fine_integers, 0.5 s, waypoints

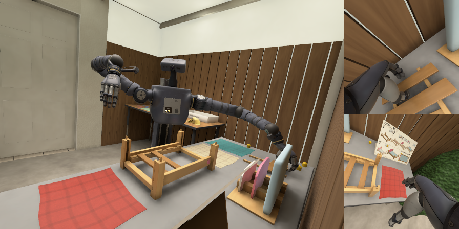R 443 -360 293, 0 0 -100, 100 0 0, 96, tips 15 -12 123, 21 106 124, 4 106 125, -13 107 122, -28 104 102. L 554 591 33, 0 0 -100, -85 -53 0, 41, tips 15 -18 125, 24 -74 126, 6 -75 125, -10 -40 66, -21 -39 59. Base. Camera 1195 -282 390, -95 26 -16, 24 96 13
44305,-36020,29286,22218,22210,-1,9600,1494,-1204,12306,2111,10564,12424,395,10632,12532,-1255,10668,12163,-2815,10435,10223,55404,59145,3286,27433,-15299,-77,4126,1484,-1835,12460,2367,-7430,12557,608,-7494,12523,-976,-4002,6614,-2111,-3860,5943,0,0,0

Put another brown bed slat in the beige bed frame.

44342,-36031,29240,22219,22212,10,9600,1492,-1201,12307,2112,10562,12425,393,10631,12533,-1256,10666,12164,-2816,10434,10224,55404,59145,2286,27437,-15303,-64,4147,1501,-1883,12463,2370,-7433,12555,605,-7497,12520,-978,-3991,6602,-2070,-3859,5814,-81,1,0
